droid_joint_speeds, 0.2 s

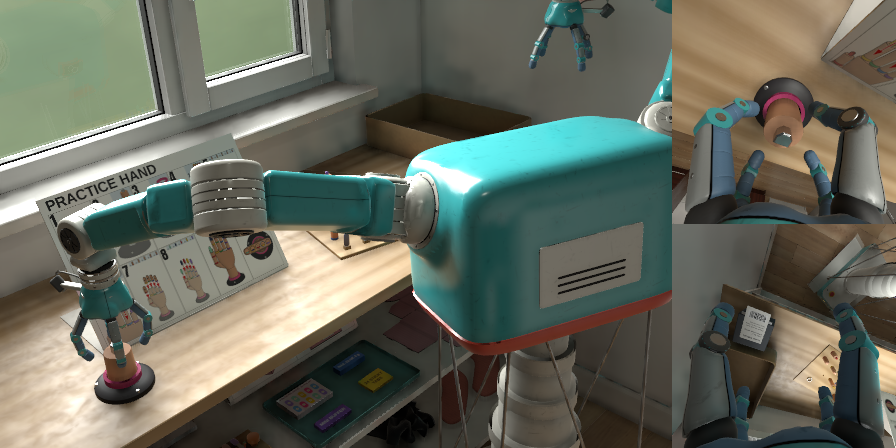R joints 129 78 -92 92 -57 105 132, 437 -324 328, 0 0 -100, 0 100 0, 126, tips 0 -73 123, 72 0 123, 0 72 123, -72 0 123. L joints 74 138 -103 95 -64 67 -33, 145 721 80, 0 0 -100, 100 6 0, 72, tips 0 43 123, 43 0 123, 0 -43 123, -43 0 123. Torso joints 298. Base. Camera -935 692 797, 84 -28 -46, -35 -93 -7

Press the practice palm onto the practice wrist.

[-0.02, 0.00, -0.01, 0.01, -0.01, -0.02, 0.00, 0.00, 0.000, 0.000, 0.000, 0.000, 0.000, 0.000, 0.000, 0.000, 0.000, 0.000, 0.000, 0.000, 0.09, 0.10, 0.21, -0.04, -0.06, 0.33, 0.02, 0.43, 0.000, 0.000, 0.000, 0.000, 0.000, 0.000, 0.000, 0.000, 0.000, 0.000, 0.000, 0.000, 0.007, 0.000, 0.000, 0.00]
